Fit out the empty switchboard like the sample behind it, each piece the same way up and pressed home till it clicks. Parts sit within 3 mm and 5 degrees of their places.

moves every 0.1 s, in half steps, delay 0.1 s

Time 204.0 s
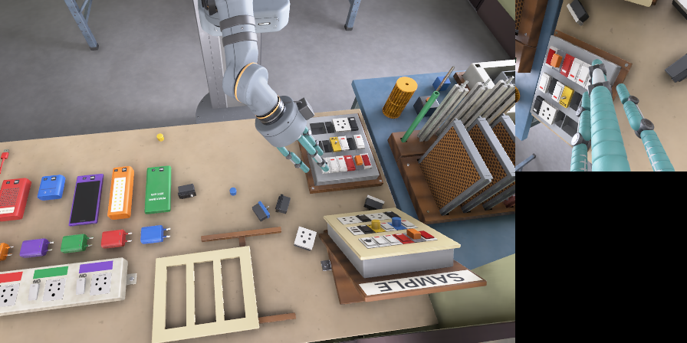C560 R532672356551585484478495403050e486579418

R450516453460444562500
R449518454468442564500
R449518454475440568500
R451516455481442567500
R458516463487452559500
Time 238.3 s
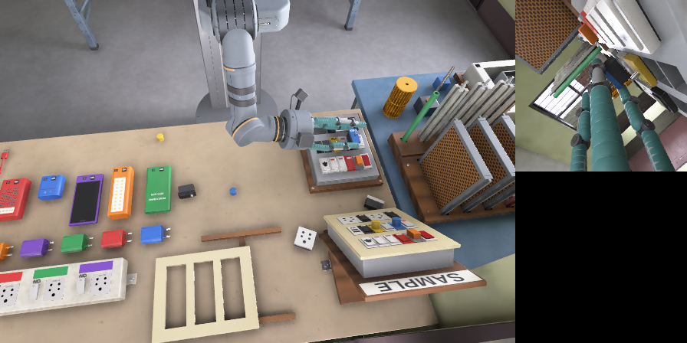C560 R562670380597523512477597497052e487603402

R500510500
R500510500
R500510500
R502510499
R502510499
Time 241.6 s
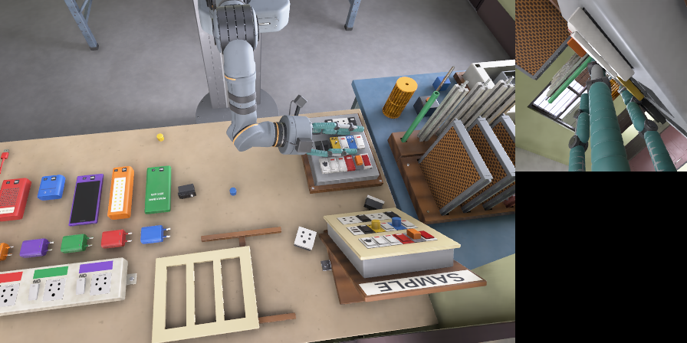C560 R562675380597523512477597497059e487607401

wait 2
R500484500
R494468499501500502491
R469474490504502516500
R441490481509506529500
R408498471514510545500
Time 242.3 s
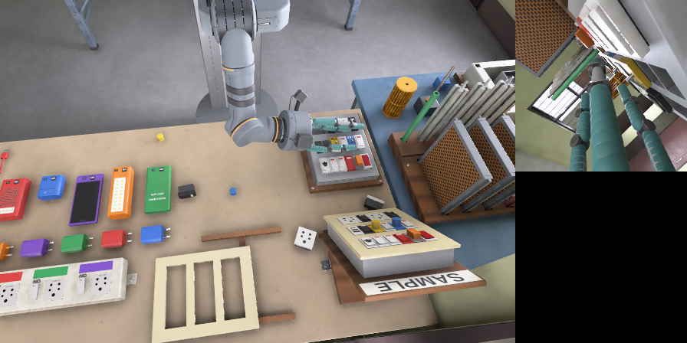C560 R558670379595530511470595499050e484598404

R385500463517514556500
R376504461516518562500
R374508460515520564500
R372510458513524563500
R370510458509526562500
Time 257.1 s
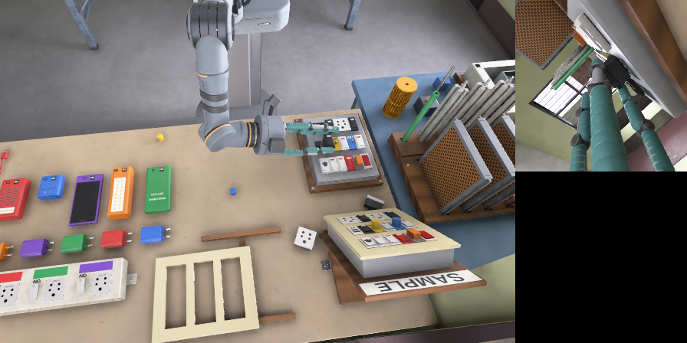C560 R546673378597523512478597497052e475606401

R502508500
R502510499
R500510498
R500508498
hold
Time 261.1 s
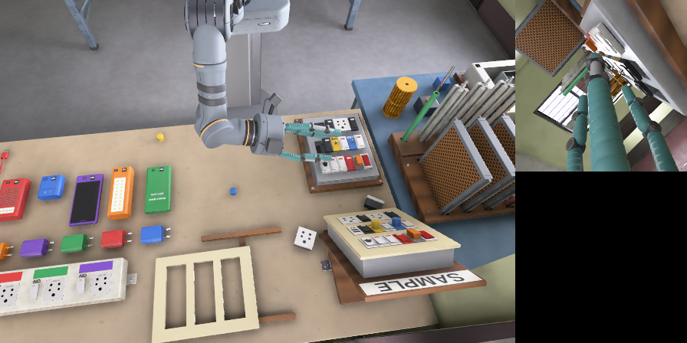C560 R543669368595530503470595501068e474600403

R465496390504532524500
R463500390504534526500
R464506388504534524500
R464510388502536523500
R463514390502536523500
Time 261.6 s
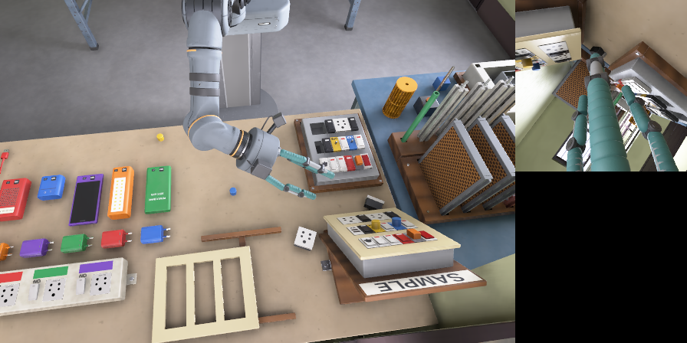C560 R532669339583551479452586517068e474599403

R464516394501536521500
R471518410500532516500
R478516433499524512500
R486510464500514508500
hold
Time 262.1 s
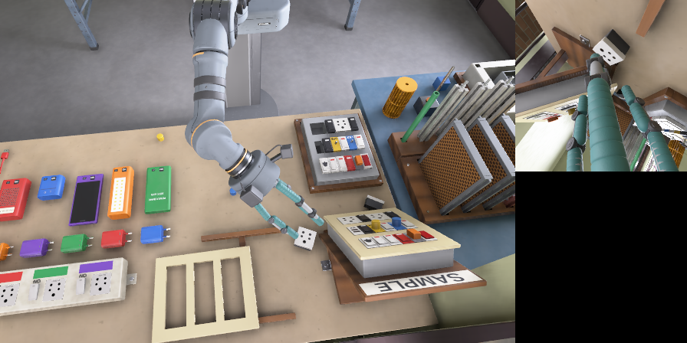C560 R525673318569562462446579531068e477605401

R500500498
hold
R500504498
R502516490
R504530483498498500500
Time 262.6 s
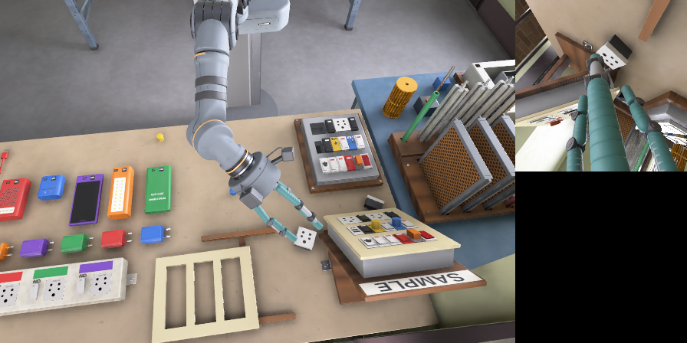C560 R525674317568562461446578531068e477606401

R504538484
R500538490
R500524494
R500512498500500500476
R500506500
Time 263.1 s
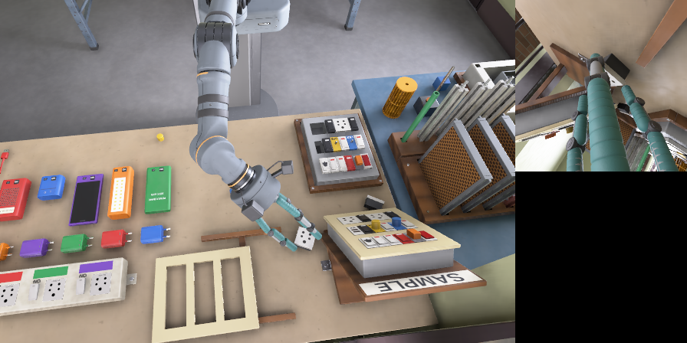C560 R526682315569562462446579530067e477615398

hold
hold
hold
hold
hold
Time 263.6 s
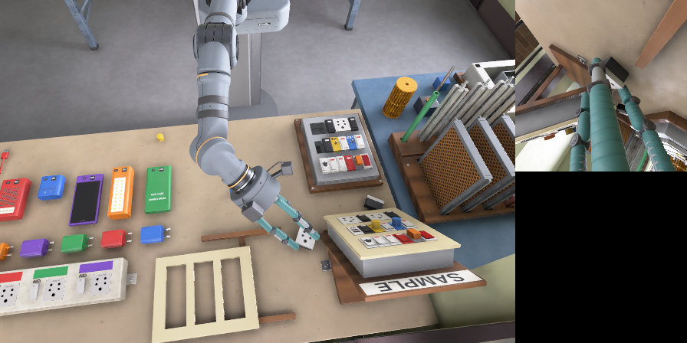C560 R526682315569562461446579530054e477616398

hold
hold
hold
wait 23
R500472500
R500442500
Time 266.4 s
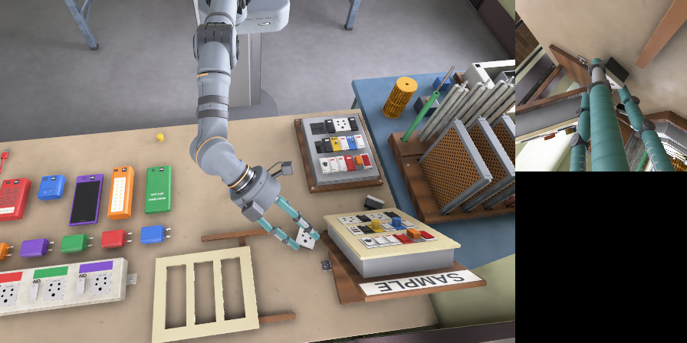C560 R526682315569562462446579530053e477614399

R500430502
R500432502500500500500
R500432500
R499438504500498500500
R493468527502490500500
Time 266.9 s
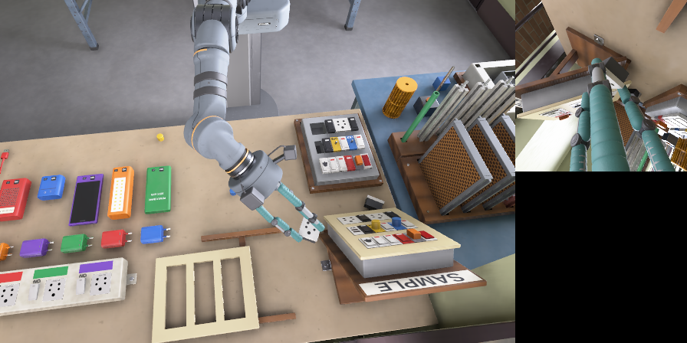C560 R526663315568562461446579530053e477604401

R484502558502478500500
R476528587502466499500
R469544608504460499500
R470552614504456499500
R471554610502456499500
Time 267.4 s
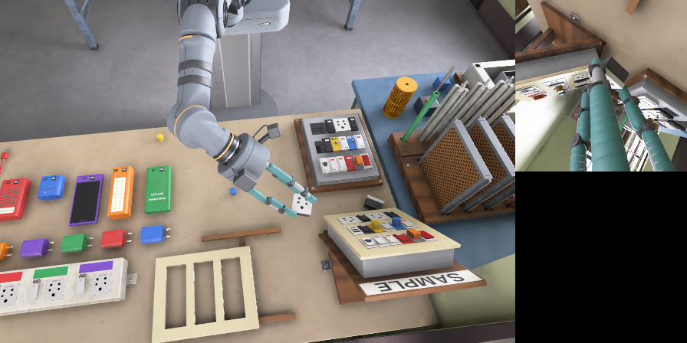C560 R520667335576562480440578517053e468599404

R476556589503466497500
R482554566503474497500
R491542537
R497526512
R501516502
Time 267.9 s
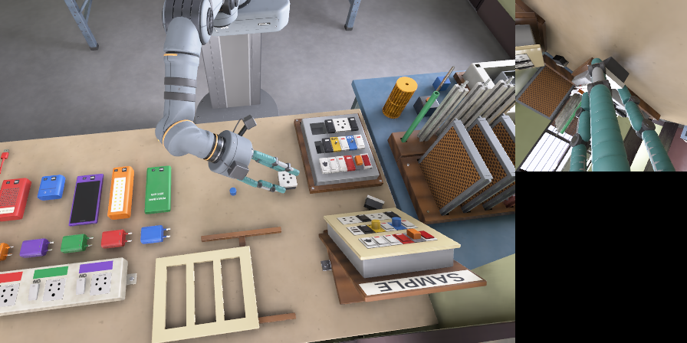C560 R516680353579561499439579503053e463603402

R500510500
hold
hold
R500500500
hold
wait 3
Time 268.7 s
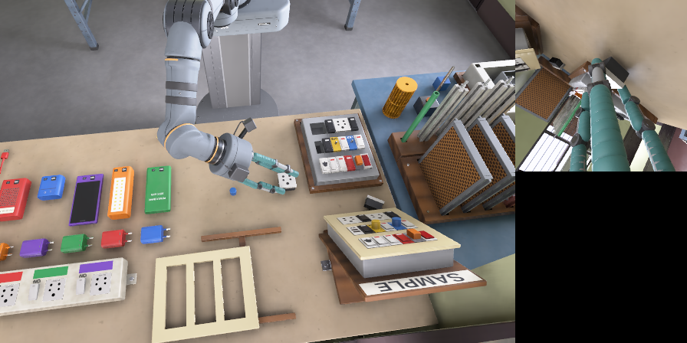C560 R516682353579561499439579504053e464604402

hold
R500500500500498500512
hold
R500498498
hold
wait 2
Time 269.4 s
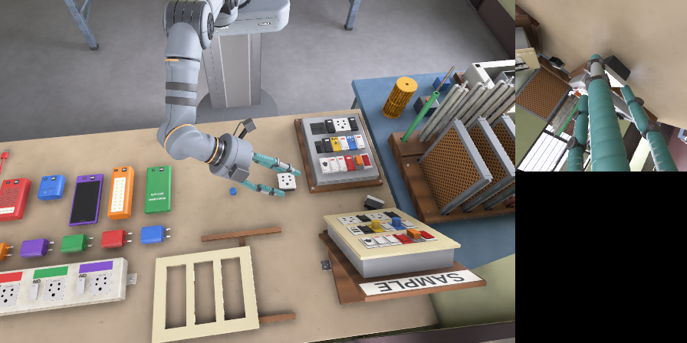C560 R516681353579561500439579503065e464605402

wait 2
R500480502
R500464502501502502500
R500470500510510517500
R500490500518518533500
R502500500526530552500
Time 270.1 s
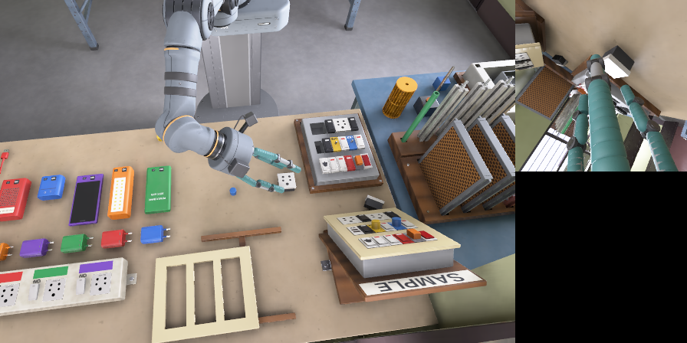C560 R515676353574567499433574510065e468596405

R500502502531542565500
R500500500526550568500
R497498497520552571500
R495498497513554571500
R495500497507556572500
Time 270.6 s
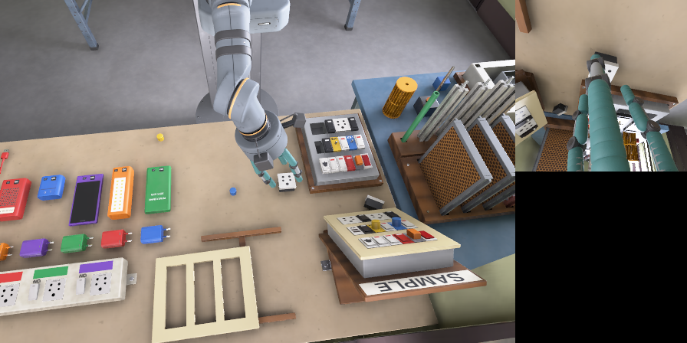C560 R515676353523597498419520556065e494589410

R496500499500548560500
R498500500495536544500
R496498499496520526500
hold
hold
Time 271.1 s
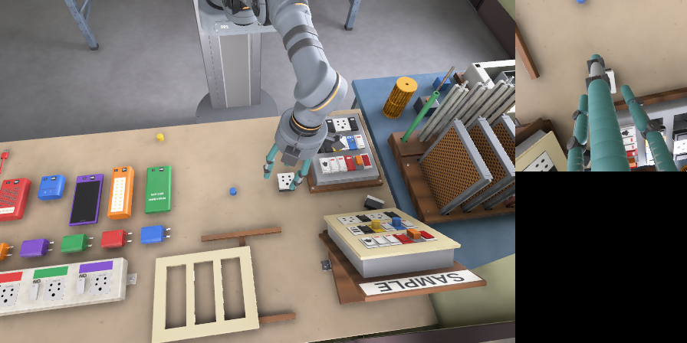C560 R514675352483598497440492580065e509596410

hold
hold
hold
R500502500
hold
R500502500
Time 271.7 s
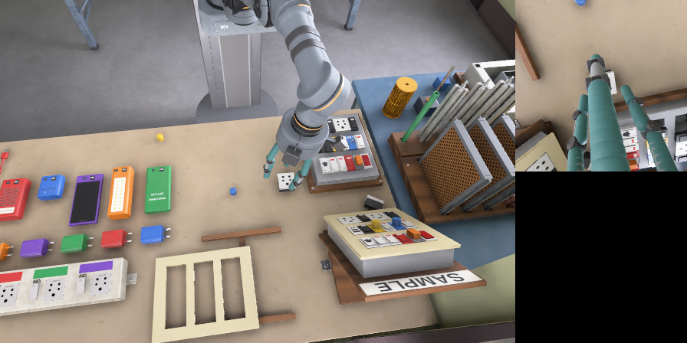C560 R514675352483598497440492579065e509596410

hold
hold
hold
R500514502502504500500
R498528501502506500500
R498538500500506500500
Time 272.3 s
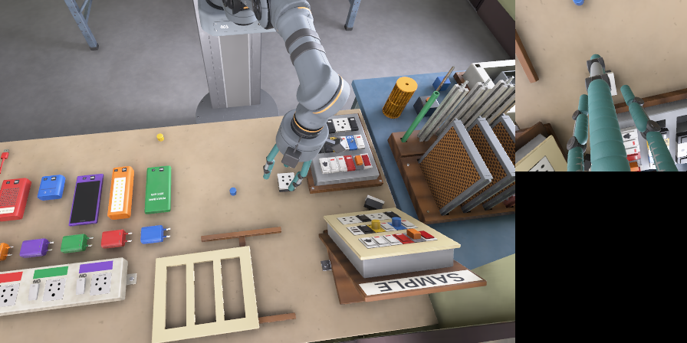C560 R514679353483598498442491581065e509598409

R498536501
R500522502
R500510500500500500478
R500504498
R498504500
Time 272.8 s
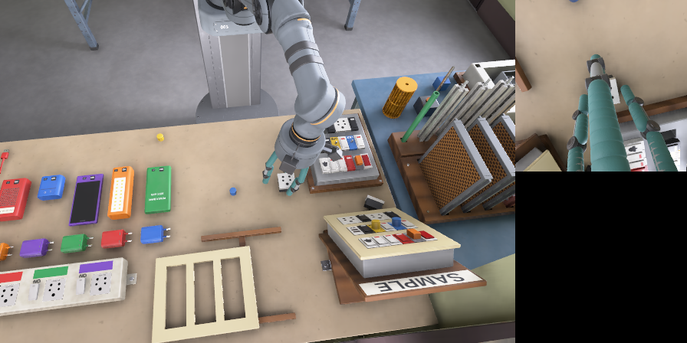C560 R514684353482598499443491582060e510600409

hold
hold
hold
hold
hold
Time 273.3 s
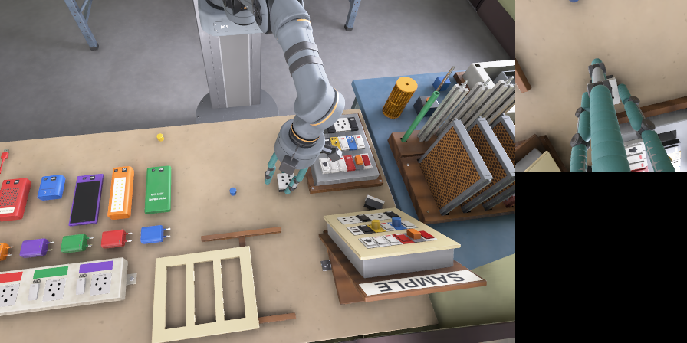C560 R514684353483598499443491582052e510600409

R500486500
R503472503
R514464520
R525464541
R539464565
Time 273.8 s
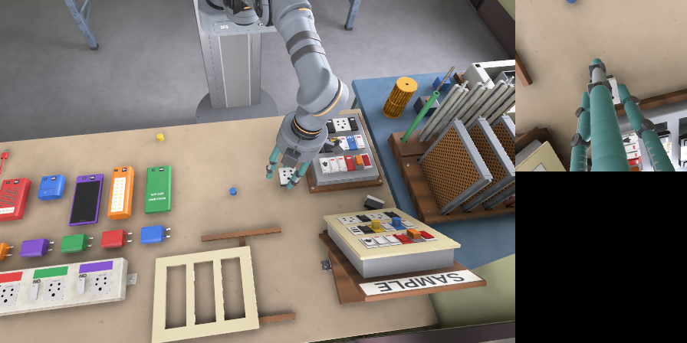C560 R516678357483598498443491582052e511593413

R547464584500498500500
R551468593
R553472595502498500500
R554480596
R553486594
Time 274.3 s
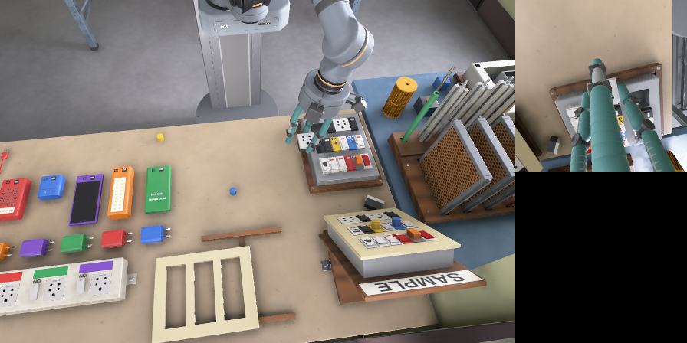C560 R531670381483599497441493581052e518575432

R546496579502498500500
R535506558
R517512531
R504512509
hold
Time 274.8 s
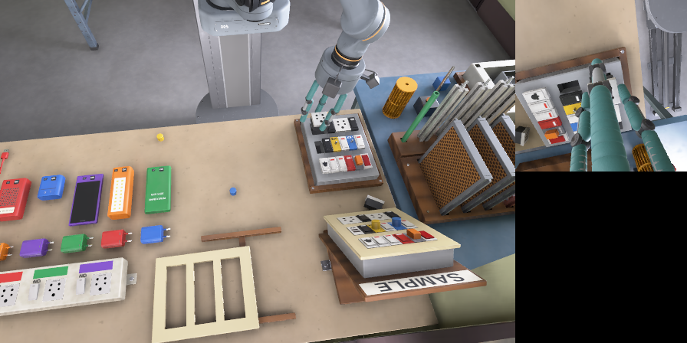C560 R538671394483598497441492580052e522571440

hold
hold
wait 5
R500500498
R503504497501500502500
R503508497
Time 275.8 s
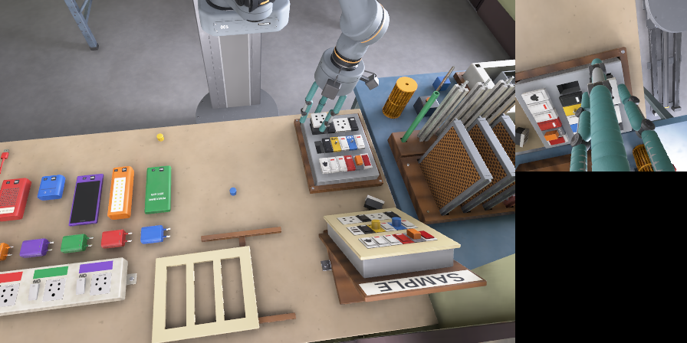C560 R538671393482598498441491580052e522572439

R502510499
R500510498
R500510500
R500512500
R500512500
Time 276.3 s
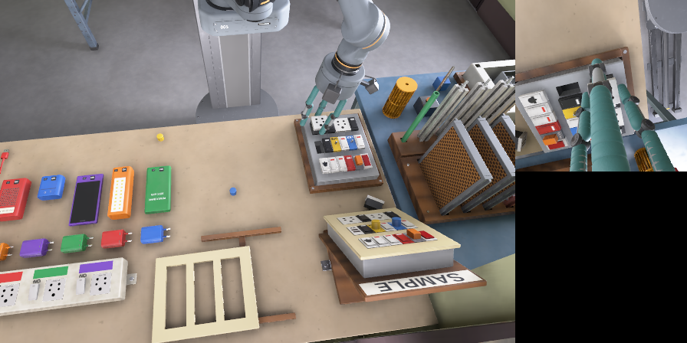C560 R539674393482598498441491580052e524573438

R500512502
R500510500
R500508500
hold
R500500500
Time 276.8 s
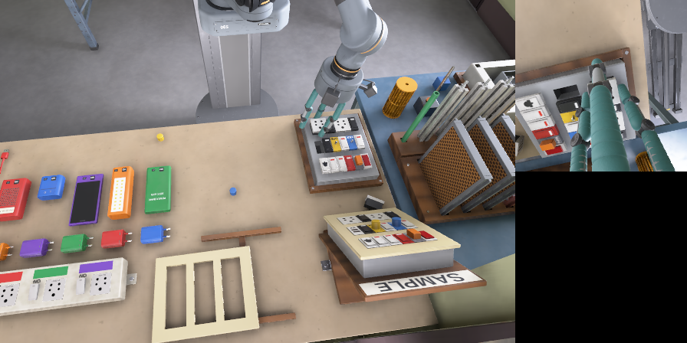C560 R539677393482598498441491580052e524574437

hold
hold
R500502500500500500510
R500502500500500500507
hold
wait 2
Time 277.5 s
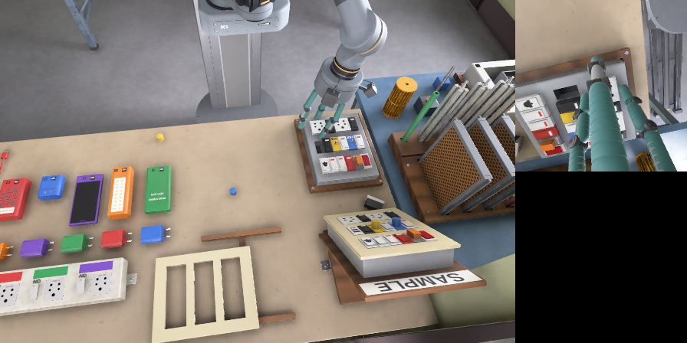C560 R539677393482598498441491580059e524574437

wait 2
R500484500
R503468497500500498485
R514472477498494491500
R530486456496486483500
R546492429492480473500
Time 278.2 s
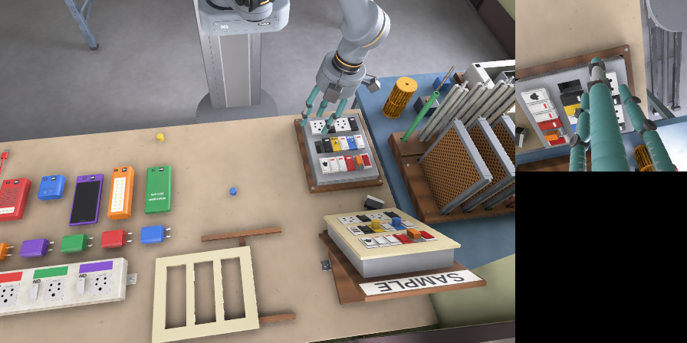C560 R541672390487599497438494578049e522573436

R559492412488476464500
R562490406485474461500
R563486402483472461500
R565486403481472462500
R565488403479474462500
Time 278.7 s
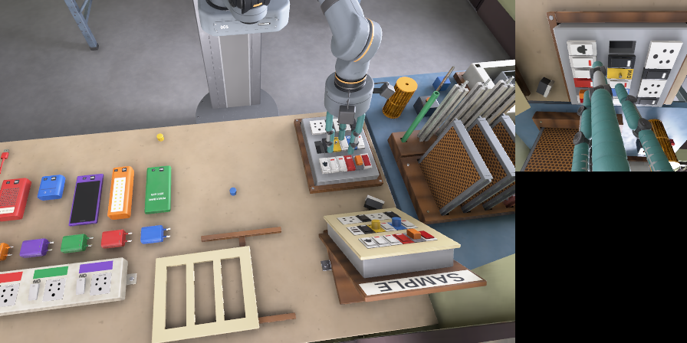C560 R556669366520597486424524560044e516580425

R562502406477476461500
R560516410476478463500
R547526425480482472500
R536530445484486480500
R522532470491494487500
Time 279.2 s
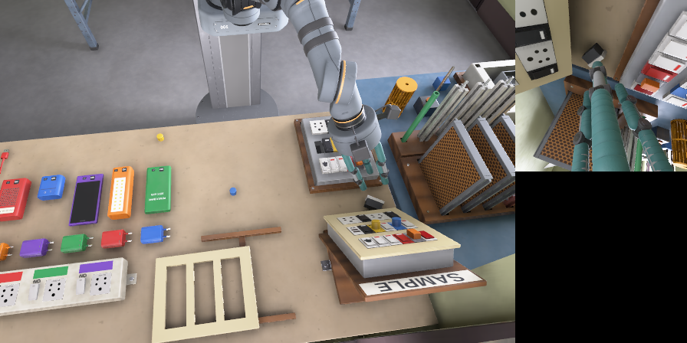C560 R571672344549584477425554538044e512595413

R507530489
R502518499499500498500
hold
hold
hold
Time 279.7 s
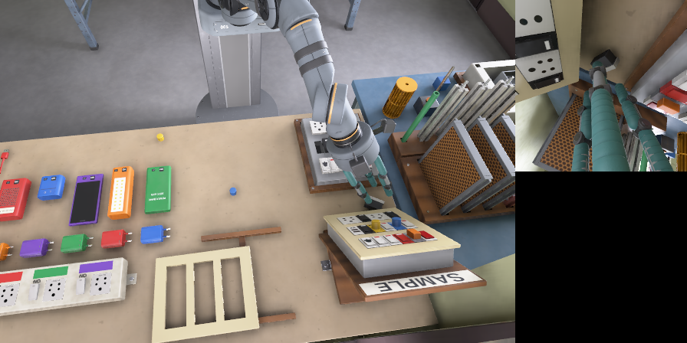C560 R572677341553581475427558535044e512597411

hold
R502516492
R502530484
R502538484
R503536488498500500500
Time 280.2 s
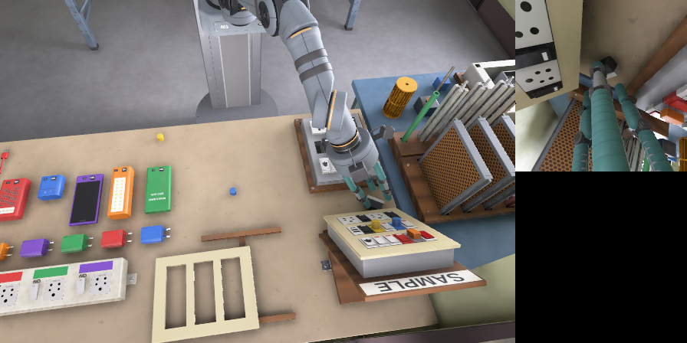C560 R573683339553581475427558535044e513603409

R501524494
R500512498498500500480
R498504500
R500502500
hold
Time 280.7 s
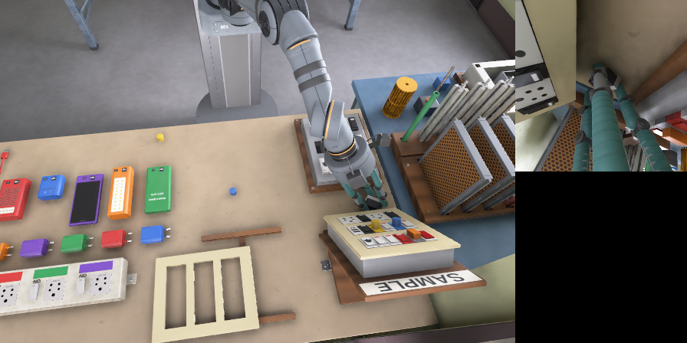C560 R573686338553581474427559534035e513605408

hold
hold
hold
hold
hold
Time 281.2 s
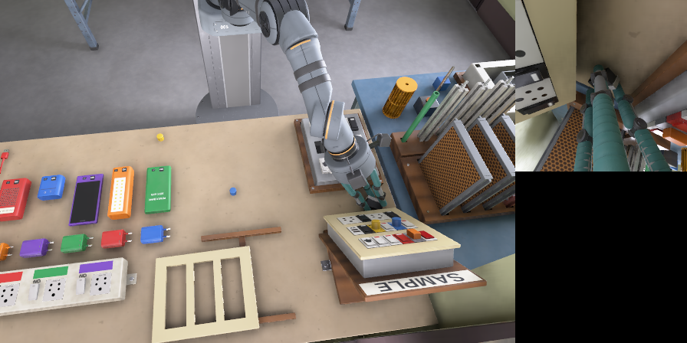C560 R573686338553581474427559534033e513605408

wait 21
R500468502
R500434502
R498420501
R496430501
R470460503
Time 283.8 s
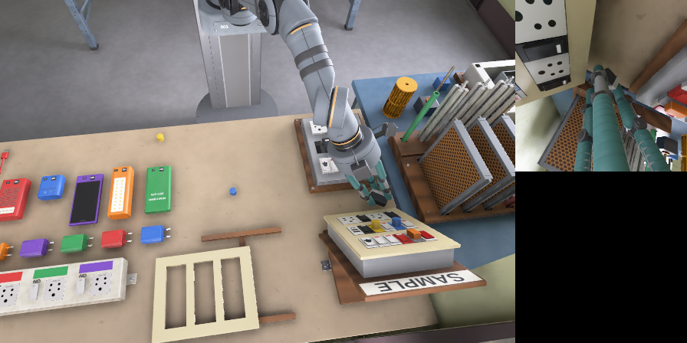C560 R573673338553581474427559534033e512598411

R438490507502498499500
R403508511
R381518514500498498500
R374526518
R374530518502496500500
